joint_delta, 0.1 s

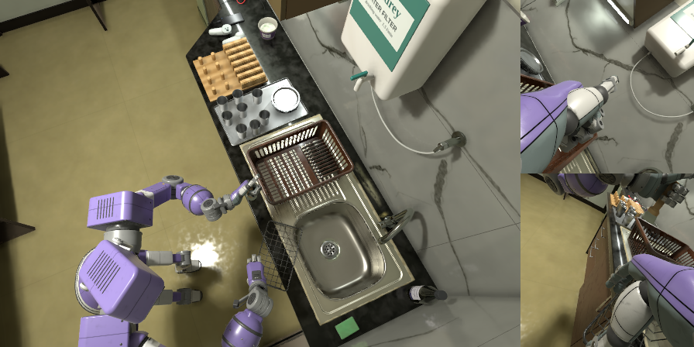R joints 102 39 -81 94 108 -63 -40, 484 -42 974, -7 3 -100, 2 100 3, 82, tips 15 -2 124, 21 95 126, 4 96 125, -12 96 122. L joints 40 34 -21 129 149 65 -36, 570 233 1139, 95 -32 5, -32 -95 -5, 0, tips 65 -95 80, 22 -40 60, 5 -39 60, -12 -37 51. Torso joints 447. Base. Camera 539 -118 2293, 1 35 -94, 100 -9 -2

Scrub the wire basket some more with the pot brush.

R499536493544462544609499t500500500i500501499m500500500r500500500 L499500500499499500500500t499499500i500497497m500496496r500498498 B500500500
